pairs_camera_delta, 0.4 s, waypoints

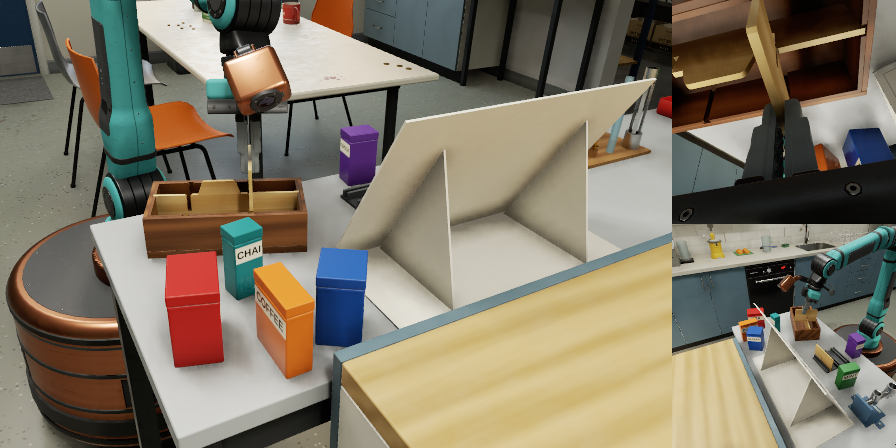R -126 -87 879, 1 98 19, 99 -3 13, 4. Base. Camera 1334, 3 -87 -49

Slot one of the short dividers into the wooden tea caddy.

position x=-1 y=+27 z=+11 rotation rx=+3.9 ry=+0.1 rz=+0.0 grip=-4 | base forward=+0 left=+0 turn_left=+0.0
